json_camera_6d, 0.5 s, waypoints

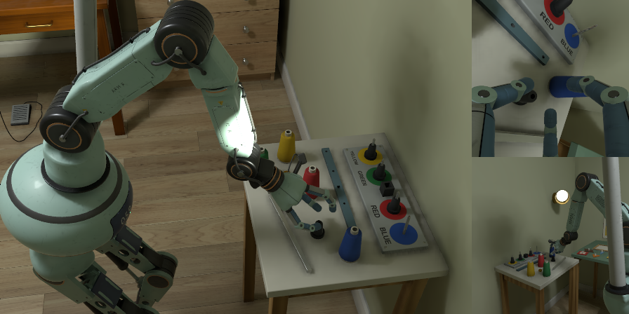R 210 139 1439, 76 53 37, 19 36 -91, 48, tips 0 -32 146, 28 16 147, -27 16 146. Base. Camera 1198, 0 -71 -71
{"arm": {"position": [0.210, 0.139, 1.439], "rotation": [0.617, -0.767, -0.177, 0.191, 0.364, -0.911], "gripper": 0.048, "thumb": [0.000, -0.032, 0.146], "index": [0.028, 0.016, 0.147], "middle": [-0.027, 0.016, 0.146]}, "base": [0.000, 0.000, 0.000]}

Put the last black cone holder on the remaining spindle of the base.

{"arm": {"position": [0.211, 0.172, 1.470], "rotation": [0.617, -0.766, -0.178, 0.191, 0.365, -0.911], "gripper": 0.048, "thumb": [0.000, -0.032, 0.146], "index": [0.027, 0.016, 0.147], "middle": [-0.028, 0.016, 0.146]}, "base": [0.000, 0.000, 0.000]}
